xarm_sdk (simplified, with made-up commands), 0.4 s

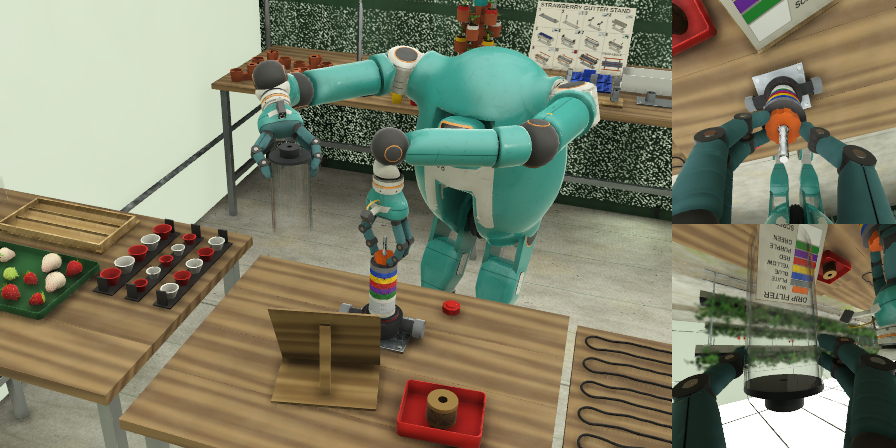R 699 -65 384, 53 68 -50, -79 61 -1, 72, tips 0 -46 146, 12 43 147, -12 43 147. L 589 86 200, 0 -1 -100, -2 -100 1, 29, tips 0 24 145, 12 -23 146, -12 -21 146. Base. Camera 1661 782 975, -69 -53 -49, -61 79 1
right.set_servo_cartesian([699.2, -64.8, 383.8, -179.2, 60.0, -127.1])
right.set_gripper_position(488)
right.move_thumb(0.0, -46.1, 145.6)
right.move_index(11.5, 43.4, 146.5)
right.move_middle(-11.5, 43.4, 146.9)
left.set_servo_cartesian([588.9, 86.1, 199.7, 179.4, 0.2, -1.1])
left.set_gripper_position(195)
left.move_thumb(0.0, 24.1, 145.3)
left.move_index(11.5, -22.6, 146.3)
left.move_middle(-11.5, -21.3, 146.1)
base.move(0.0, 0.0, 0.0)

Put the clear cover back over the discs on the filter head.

right.set_servo_cartesian([698.7, -64.4, 384.5, -179.1, 60.0, -127.0])
right.set_gripper_position(387)
right.move_thumb(0.0, -19.5, 141.5)
right.move_index(11.5, 22.7, 143.6)
right.move_middle(-11.5, 23.0, 144.0)
left.set_servo_cartesian([588.4, 88.2, 199.6, 179.8, 0.0, -30.2])
left.set_gripper_position(95)
left.move_thumb(0.0, 0.6, 135.3)
left.move_index(11.5, -4.9, 140.3)
left.move_middle(-11.5, -5.3, 140.4)
base.move(-0.1, 0.0, 0.0)
